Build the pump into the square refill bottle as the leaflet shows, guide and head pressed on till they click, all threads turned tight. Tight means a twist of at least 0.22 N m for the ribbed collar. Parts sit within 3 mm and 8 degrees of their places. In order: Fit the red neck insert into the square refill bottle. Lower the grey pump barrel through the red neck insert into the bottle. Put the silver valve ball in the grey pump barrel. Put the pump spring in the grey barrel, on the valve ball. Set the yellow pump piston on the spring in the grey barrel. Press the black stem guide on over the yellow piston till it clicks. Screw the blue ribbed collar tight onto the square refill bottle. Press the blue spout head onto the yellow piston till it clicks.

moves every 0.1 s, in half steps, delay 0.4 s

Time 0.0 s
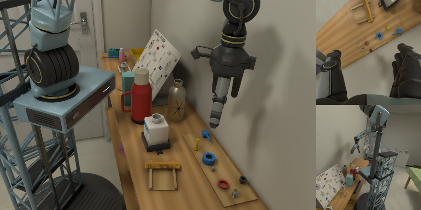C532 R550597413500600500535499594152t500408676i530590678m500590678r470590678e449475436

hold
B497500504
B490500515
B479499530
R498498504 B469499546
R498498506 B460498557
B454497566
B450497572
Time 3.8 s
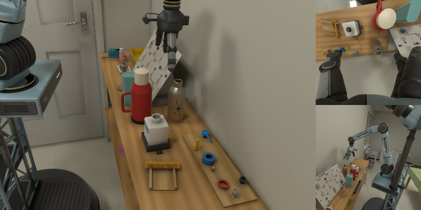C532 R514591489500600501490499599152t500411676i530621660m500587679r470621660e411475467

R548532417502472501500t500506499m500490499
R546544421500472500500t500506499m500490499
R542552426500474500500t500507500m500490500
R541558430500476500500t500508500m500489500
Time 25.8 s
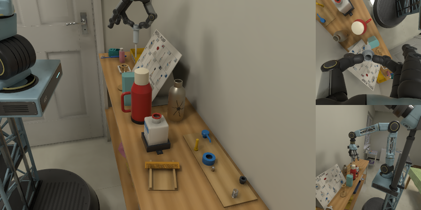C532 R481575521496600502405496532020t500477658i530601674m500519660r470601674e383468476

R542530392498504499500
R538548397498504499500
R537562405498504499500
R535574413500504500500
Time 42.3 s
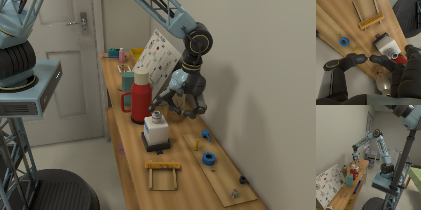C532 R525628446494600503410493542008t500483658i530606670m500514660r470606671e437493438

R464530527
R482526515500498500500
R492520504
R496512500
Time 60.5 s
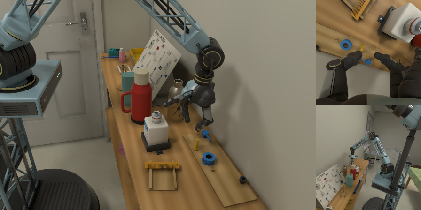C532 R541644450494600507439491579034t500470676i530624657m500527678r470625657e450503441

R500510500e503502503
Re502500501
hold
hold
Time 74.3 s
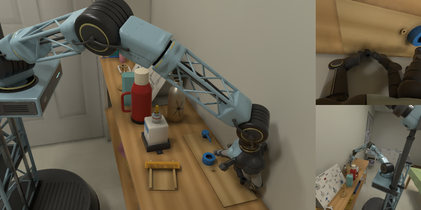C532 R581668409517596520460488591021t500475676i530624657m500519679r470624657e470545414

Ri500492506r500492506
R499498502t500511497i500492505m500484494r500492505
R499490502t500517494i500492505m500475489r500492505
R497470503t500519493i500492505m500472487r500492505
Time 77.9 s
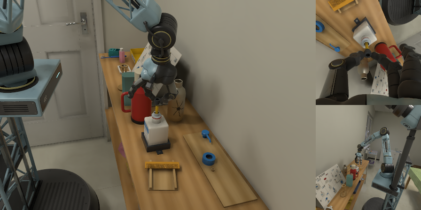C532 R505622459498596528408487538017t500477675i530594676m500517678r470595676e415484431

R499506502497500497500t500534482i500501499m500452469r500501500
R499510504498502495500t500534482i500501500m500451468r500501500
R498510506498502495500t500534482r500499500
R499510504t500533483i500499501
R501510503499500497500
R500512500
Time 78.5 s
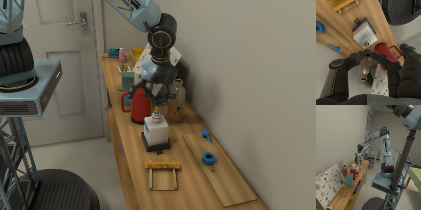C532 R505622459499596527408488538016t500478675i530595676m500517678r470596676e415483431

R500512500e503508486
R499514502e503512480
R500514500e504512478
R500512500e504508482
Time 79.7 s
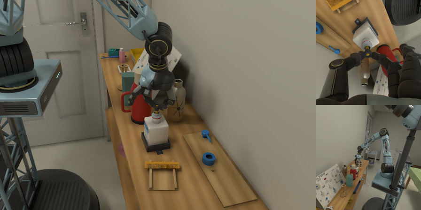C532 R505629460502597526408491539015t500479674i530595676m500517677r470595676e417486427

R500510500
R500512500
R500512500
R500510500
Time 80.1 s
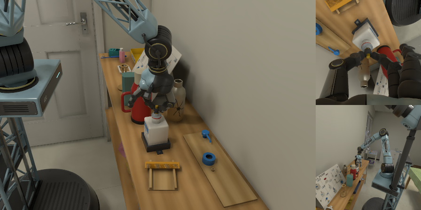C532 R505632460502597526408491539015t500479674i530595676m500517677r470595676e419487426

hold
hold
R500502500
R500506500
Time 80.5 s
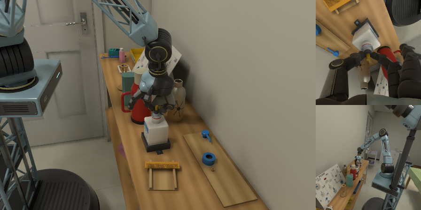C532 R505634460502597526408491539015t500479674i530595676m500517677r470595676e420488425

R500508500
R500512500
R500514500
R498516499
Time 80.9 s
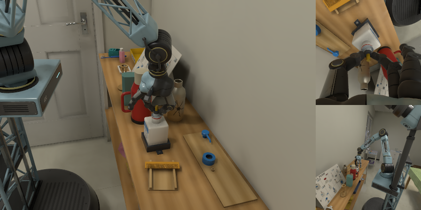C532 R505635460502597526408491539015t500479674i530595676m500517677r470595676e420488425

R498516499
R498518499
R498520499
R498522499
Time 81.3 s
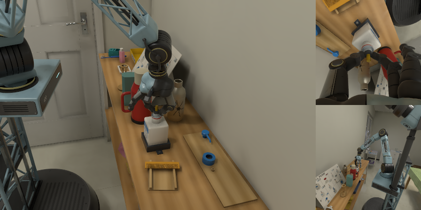C532 R505635460502597526408492539015t500479674i530595676m500517677r470595676e421489425

R498524499
R502502501
R498500499
Rt500531485m500450467r500500501
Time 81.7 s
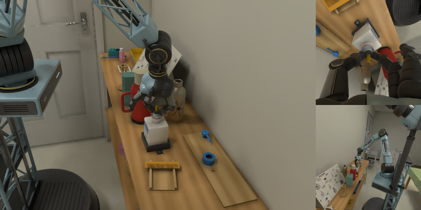C532 R505636460502597526408492539014t500480674i530595676m500517677r470595676e421489425

hold
hold
hold
hold
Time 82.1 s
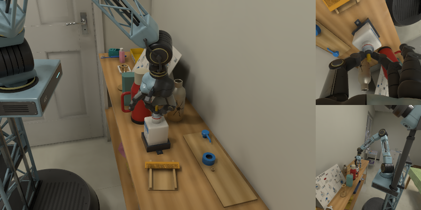C532 R506636460502597525408492539014t500480673i530595676m500517678r470595676e421489425

hold
hold
hold
hold
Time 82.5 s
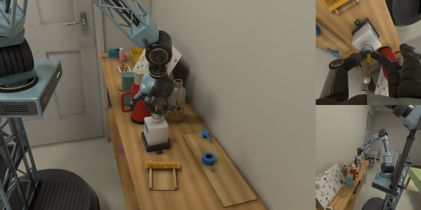C532 R505636460502597526408492539014t500480674i530595676m500517677r470595677e421489425

hold
R500500500
hold
hold
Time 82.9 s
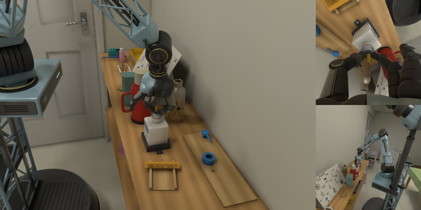C532 R505636460502597526408492539014t500480674i530595676m500517677r470595677e421489425

hold
R500500500
hold
hold
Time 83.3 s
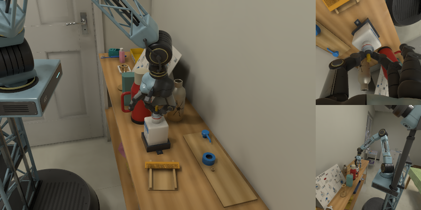C532 R506635461502597526408491539014t500480674i530595676m500517678r470595677e421489425

hold
hold
R498502499t500517493m500472487
R496504499500498500500t500499500m500499500
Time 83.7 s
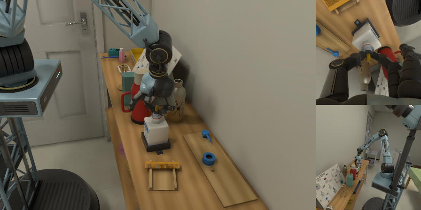C532 R506635461502597526408491539014t500480674i530595676m500517678r470595677e421489425

Rm500500501
Rm500501500
Rt500500499
R498500499m500500499
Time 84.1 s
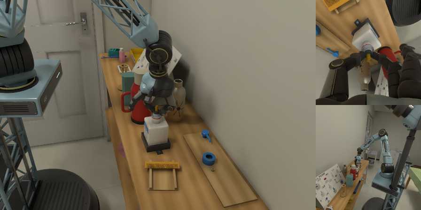C532 R505635460502597526408491539014t500480674i530595676m500517678r470595677e421489425

R498486499t500496500i500502499m500504499r500502499
R500468500t500490501i500515492m500510499r500516491
R500454500t500488502i500522487m500511500r500517491
R500450500t500493502i500522485m500506501r500517490
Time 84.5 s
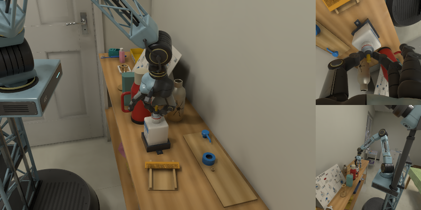C532 R505636460502597526408492538019t500477674i530595676m500520678r470595677e421489424

R500460500t500498501i500515489r500515489
R499470502i500510492m500499500r500511491
Rt500502500i500506495r500510492
R500494500i500504497r500506495
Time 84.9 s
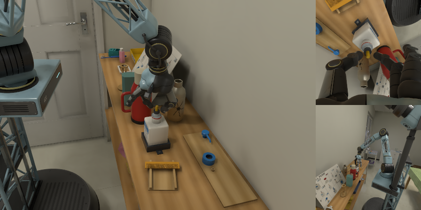C532 R505630460502597525408492538034t500470674i530607671m500527677r470606671e418487426

hold
hold
Rt500497502i500498502m500503501r500499500
Rt500482506i500490508m500518505r500493505
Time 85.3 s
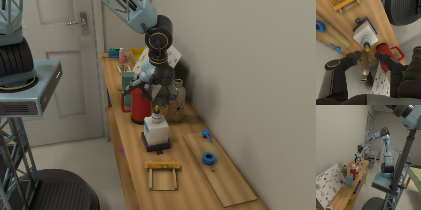C532 R505624460502597525408492538038t500468676i530622659m500529678r470621660e414484428

Rt500460506i500478515m500540505r500487510
Rt500447500i500476516m500548501r500480512
Rt500456497i500475514m500545496r500478511
Rt500473495
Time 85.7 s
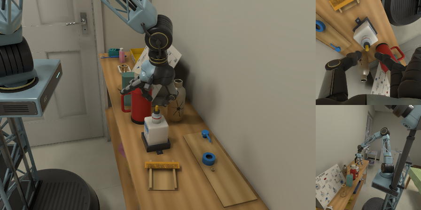C532 R505624460502597526408491538037t500469676i530625657m500529678r470621660e414484428

Rt500483495m500514496
Rt500491497m500505498
Rt500495498
R500488500t500502499i500496500m500498500r500497500
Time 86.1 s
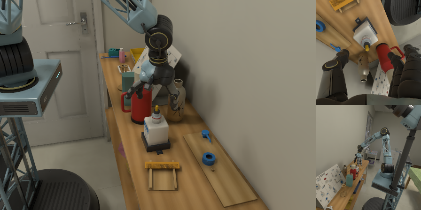C532 R505624460502597526408491538117t500430682i530604672m500570683r470602674e414484428

R500468500t500507500i500492500m500494500r500493500
R513450494498500499500t500509499i500490500m500490500r500490500
R532444484496500500500t500510499i500490499m500490499r500490499
R555460471492500504500t500509499i500490499m500490499r500490499
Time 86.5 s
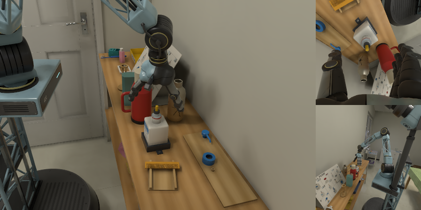C532 R505624460502597526408491538152t500407676i530591678m500590678r470590678e414484428

R573486463490500505500t500508500i500489500m500490500r500490500
R583514460490500505500t500507500i500489500m500490500r500489500
R584534458489502502500t500506500i500489500m500489500r500489500
R578548461489502502500t500507500i500489500m500489500r500488500
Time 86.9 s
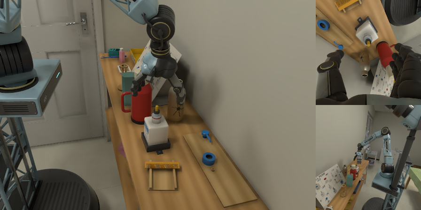C532 R508616459502597524408492538140t500417676i530580678m500580679r470580678e411482431

R573558463489502500500t500507499i500489500m500489500r500488500
R570564466489502500500t500508499i500488500m500488500r500488500
R566568467491500501500t500509499i500488500m500488500r500488500
R562572470491500501500t500509500i500489500m500489500r500495500
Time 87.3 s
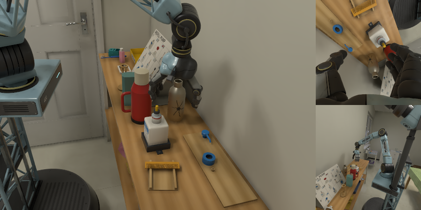C532 R523616451499598518408492539119t500426676i530567678m500568678r470567678e424489427

R560578471491500501500t500510500i500495500m500495500r500495500
R557580472491502501500t500511500i500496500m500496500r500496500
R554582475491502501500t500511500
R550582476492500499500t500499500i500499500m500499500r500499500
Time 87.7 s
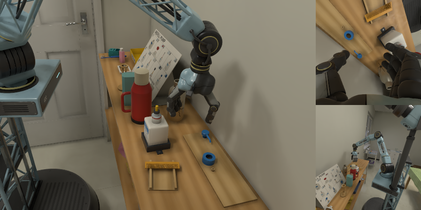C532 R537628444497599512409493540097t500434676i530553678m500554678r470553678e439501424

R544582478492500499500t500508500i500494500m500493500r500494500
R534572483t500501500i500499500m500499500r500499500
R521558489496500499500t500505500
R511540493t500505500i500499500m500499500r500499500
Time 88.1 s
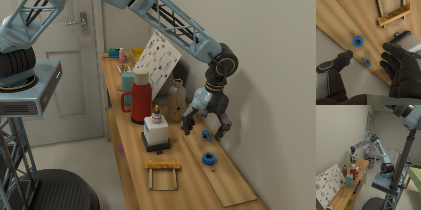C532 R548644438495600506409493541080t500445676i530547678m500548678r470548678e453514423

R505524498t500503500i500502500m500501500r500501500
R502514501498500499500m500501500
hold
hold
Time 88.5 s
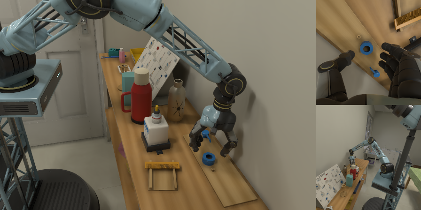C532 R555659434494600503409494541074t500448676i530545678m500545678r470545678e463525423

R500500500
hold
hold
hold
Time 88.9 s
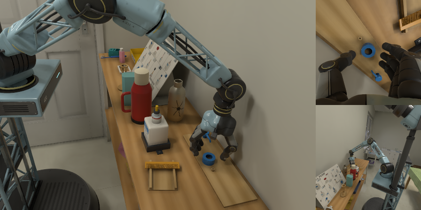C532 R556662434495600502409494541072t500451676i530546678m500546678r470546678e464527423

hold
R498508499t500503500i500497500m500496500r500497500
R496518499t500507500i500493500m500493500r500493500
R496528499502500501500t500510500i500490500m500490500r500490500
R498528499t500512500i500488500m500489500r500488500
R500524500t500512500i500488500m500488500r500488500
R500516500t500502500i500499500m500499500r500499500
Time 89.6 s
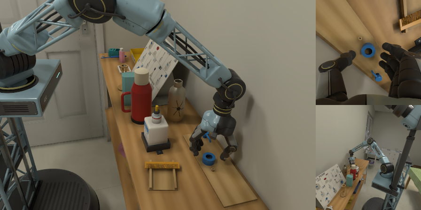C532 R556662434495600502409495541071t500451676i530546678m500546678r470546678e464527423

R500508500t500505499i500498500m500497500r500498500
Rt500501500i500498500r500498500
Ri500499500m500499500r500499500
Rt500504499i500498499m500498499r500498499
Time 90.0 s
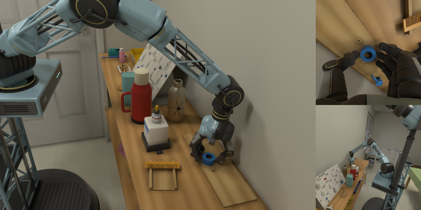C532 R556668434495600503409494541048t500462676i530534678m500534678r470534678e466530422

Rt500506498i500499499m500497499r500498499
hold
Rt500505499i500498500m500496499r500498500
Rm500495499
hold
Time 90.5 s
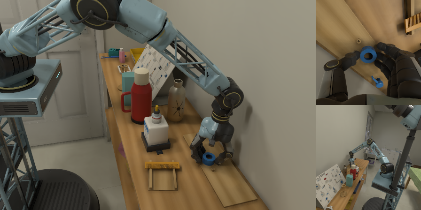C532 R556669434495600503409494541045t500465676i530532678m500533678r470531678e466530422

Rm500494499
hold
R500494500
R500486500
R497466503
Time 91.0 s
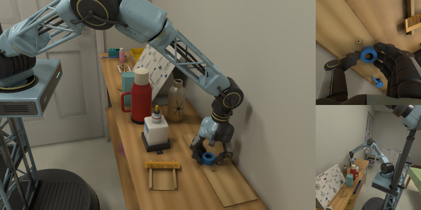C532 R556669434495600503409494541043t500467675i530529677m500533678r470529677e466530422

R490444505
R476422512
R458410521
R444406530
R434408535
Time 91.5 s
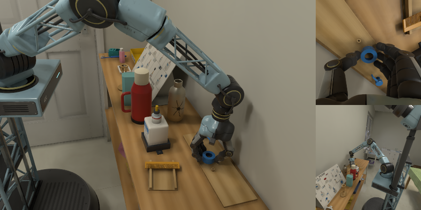C532 R555666434495600503409494541043t500467675i530529677m500533678r470529677e465529422

R429412537
R425416541
R423420542
R421424541
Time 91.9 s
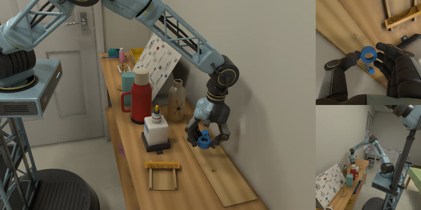C532 R548649438495600502409495541043t500467675i530529677m500533678r470529677e456515425

R416430543
R411436546
R410452548
R414474547
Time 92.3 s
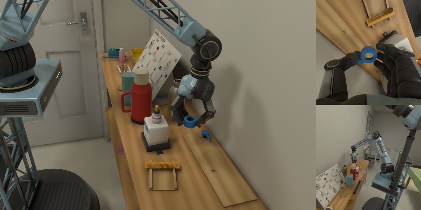C532 R536634444496600502409495541043t500467675i530529677m500533678r470529677e441499430

R428498539
R452516527
R474522514
R490520505
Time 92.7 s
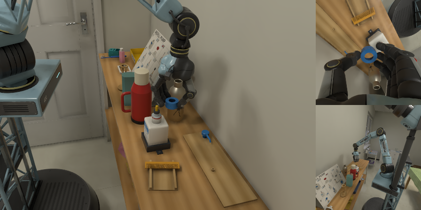C532 R517619454496600502409495541043t500467675i530529677m500533678r470529677e424485438

R497512501
hold
R500500500500498500500
hold
